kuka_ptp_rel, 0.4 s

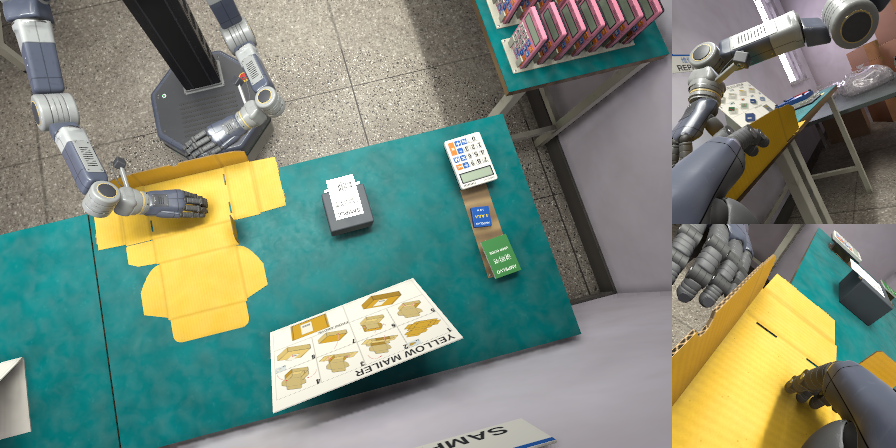R joints 4 67 -41 36 73 -80 -69, 624 -19 795, 1 3 -100, 8 100 3, 96, tips 16 -13 123, 21 106 124, 4 106 125, -13 107 122, -28 104 102. L joints 29 15 -19 87 78 -89 -63, 446 81 776, 0 -62 -78, -39 72 -57, 96, tips 15 36 106, 21 -130 107, 4 -130 108, -12 -132 104, -29 -121 88. Torso joints 465. Base. Camera 1005 338 1937, -19 4 -98, 25 97 0

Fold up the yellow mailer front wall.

R: SET_middle({middle_x 0.3, middle_y 1.2, middle_z 0.5})
L: PTP_REL {A1 -2.18, A2 10.36, A3 -3.25, A4 -8.00, A5 -2.05, A6 2.23, A7 4.83}
L: SET_ring({ring_x -1.0, ring_y 0.9, ring_z 1.2})
L: SET_little({little_x -0.2, little_y -1.0, little_z -1.9})
